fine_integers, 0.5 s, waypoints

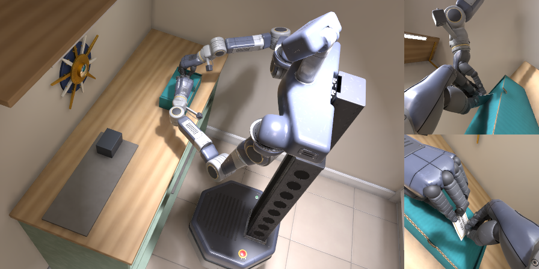R 499 -295 100, 7 -6 -100, 96 27 5, 0, tips 14 42 124, 21 52 126, 4 52 124, -12 51 122, -28 53 110. L 484 -243 111, 35 -78 -52, 12 59 -80, 0, tips 16 -37 124, 21 -48 125, 5 -47 124, -12 -45 121, -27 -49 109. Base. Camera 192 903 1234, 8 -62 -78, -94 -31 14
49872,-29535,9997,18462,24315,-57,0,1437,4203,12392,2118,5174,12584,426,5221,12430,-1243,5073,12183,-2754,5255,10956,48396,-24321,11089,-755,24479,-12781,0,1560,-3714,12397,2051,-4791,12479,524,-4738,12353,-1223,-4467,12095,-2737,-4864,10903,0,0,0

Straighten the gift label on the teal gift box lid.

49822,-28630,8209,18460,24312,-39,0,1475,4521,12292,2078,4837,12470,427,5128,12347,-1244,5065,12184,-2746,5251,10956,48360,-24291,10827,-771,24502,-12762,0,1627,-5272,11770,1995,-4173,12285,508,-4172,11999,-1223,-4462,12096,-2762,-4920,10966,1,1,1
